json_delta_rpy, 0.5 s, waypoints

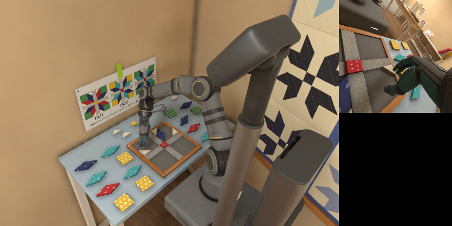R 434 59 872, 0 0 -100, -54 84 0, 44, tips 12 11 104, 18 67 105, 3 68 105. Base. Camera -220 557 1691, 55 -55 -63, -70 -72 1

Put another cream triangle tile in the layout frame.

{"arm": {"position": {"x": 78.7, "y": -72.1, "z": 0.1}, "rotation": {"roll": 0.0, "pitch": 0.0, "yaw": -35.8}, "grip": 0.56, "thumb": {"thumb_x": 0.1, "thumb_y": -0.3, "thumb_z": 0.0}, "index": {"index_x": 0.0, "index_y": 0.1, "index_z": 0.0}, "middle": {"middle_x": -0.1, "middle_y": 0.1, "middle_z": -0.1}}, "base": {"forward": 0.2, "left": -0.1, "turn_left": 0.0}}
